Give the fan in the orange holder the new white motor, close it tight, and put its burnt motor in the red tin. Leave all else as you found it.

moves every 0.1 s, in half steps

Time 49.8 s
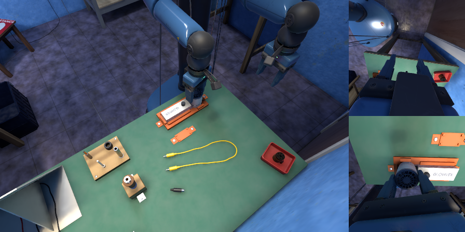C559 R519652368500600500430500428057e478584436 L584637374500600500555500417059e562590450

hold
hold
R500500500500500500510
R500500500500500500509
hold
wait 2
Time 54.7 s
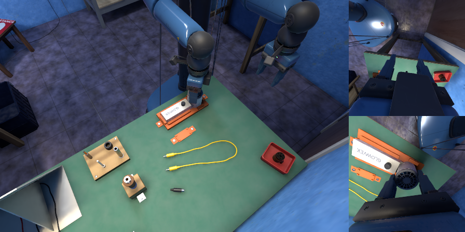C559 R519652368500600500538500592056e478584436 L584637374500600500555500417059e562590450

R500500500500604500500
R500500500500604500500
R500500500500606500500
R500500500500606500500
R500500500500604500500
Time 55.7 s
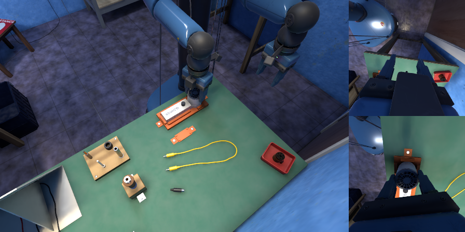C559 R519652368500600500568500427056e478584436 L584637374500600500555500417059e562590450

R498500501500606500500
R500500500500600500500
R500500500500584500500
R498502501500562500500
R499502503500534500500
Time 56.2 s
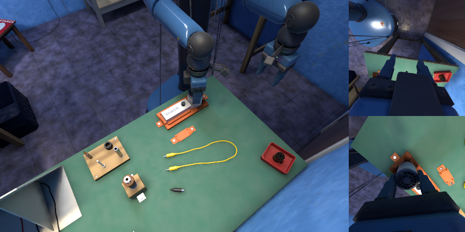C559 R519652367500600500503500400057e478584436 L584637374500600500555500417059e562590450

R499500503500518500500
hold
hold
R499500503500510500524
hold
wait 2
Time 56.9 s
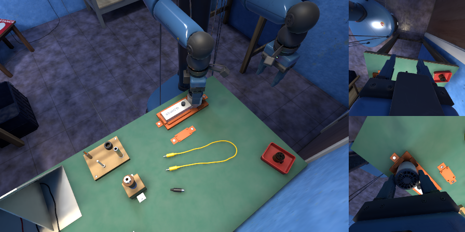C559 R519652368500600500500500400068e478585436 L584637374500600500555500417059e562590450

hold
hold
R500488500
R500466500
R502446499
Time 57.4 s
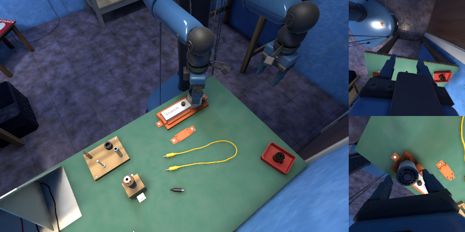C559 R519647368500600500497500400080e478585436 L584637374500600500555500417059e562590450

R502432499
R500430500
R498440501
R500454500
R500468500
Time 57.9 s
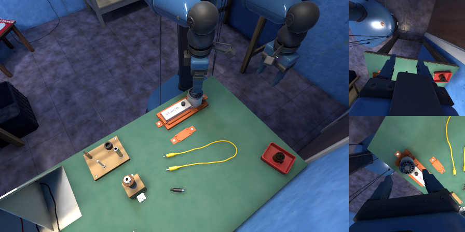C559 R519631368500600500497500400080e478585436 L584637374500600500555500417059e562590450

R500480500
hold
R500498500
hold
hold
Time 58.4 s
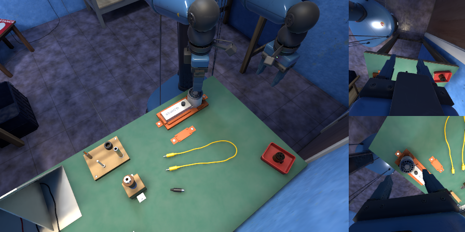C559 R519630368500600500497500400080e479584435 L584637374500600500555500417059e562590450

hold
hold
hold
hold
hold
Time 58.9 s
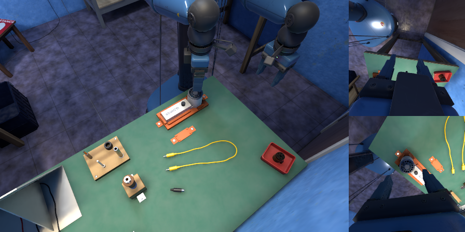C559 R519630368500600500497500400080e479584435 L584637374500600500555500417059e562590450

done
